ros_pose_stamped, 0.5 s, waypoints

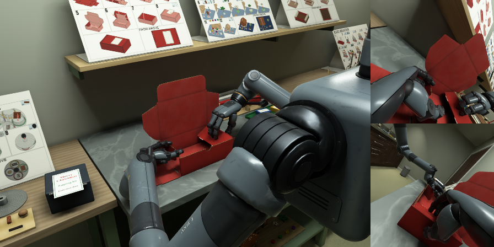R 559 -73 61, 0 33 -94, 0 94 33, 37, tips 17 19 124, 26 72 125, 6 73 124, -13 40 67. L 572 121 64, 0 -100 -8, -100 -1 8, 35, tips 21 -12 124, 27 -83 125, 6 -44 73, -13 -40 65. Base. Camera -172 525 555, 77 -47 -42, -54 -84 -5
right_pose: {position: {x: 0.5590, y: -0.0733, z: 0.0612}, orientation: {x: -0.002, y: -0.986, z: -0.169, w: 0.002}}
right_gripper: {position: 0.0367}
right_thumb: {thumb_x: 0.0166, thumb_y: 0.0195, thumb_z: 0.1236}
right_index: {index_x: 0.0258, index_y: 0.0722, index_z: 0.1248}
right_middle: {middle_x: 0.0056, middle_y: 0.0731, middle_z: 0.1245}
right_ring: {ring_x: -0.0131, ring_y: 0.0403, ring_z: 0.0667}
left_pose: {position: {x: 0.5722, y: 0.1210, z: 0.0635}, orientation: {x: 0.542, y: -0.497, z: 0.459, w: 0.499}}
left_gripper: {position: 0.0347}
left_thumb: {thumb_x: 0.0209, thumb_y: -0.0122, thumb_z: 0.1239}
left_index: {index_x: 0.0268, index_y: -0.0829, index_z: 0.1254}
left_middle: {middle_x: 0.0056, middle_y: -0.0437, middle_z: 0.0733}
left_ring: {ring_x: -0.0131, ring_y: -0.0401, ring_z: 0.0650}
base: {forward: 0.0000, left: 0.0000, turn_left: 0.000}

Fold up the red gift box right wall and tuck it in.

right_pose: {position: {x: 0.5593, y: -0.0756, z: 0.0536}, orientation: {x: -0.002, y: -0.993, z: -0.119, w: 0.005}}
right_gripper: {position: 0.0181}
right_thumb: {thumb_x: 0.0175, thumb_y: 0.0265, thumb_z: 0.1223}
right_index: {index_x: 0.0258, index_y: 0.0683, index_z: 0.1238}
right_middle: {middle_x: 0.0056, middle_y: 0.0694, middle_z: 0.1237}
right_ring: {ring_x: -0.0131, ring_y: 0.0403, ring_z: 0.0637}
left_pose: {position: {x: 0.5721, y: 0.1210, z: 0.0590}, orientation: {x: 0.542, y: -0.497, z: 0.458, w: 0.500}}
left_gripper: {position: 0.0361}
left_thumb: {thumb_x: 0.0167, thumb_y: -0.0106, thumb_z: 0.1235}
left_index: {index_x: 0.0262, index_y: -0.0819, index_z: 0.1249}
left_middle: {middle_x: 0.0056, middle_y: -0.0438, middle_z: 0.0728}
left_ring: {ring_x: -0.0133, ring_y: -0.0401, ring_z: 0.0651}
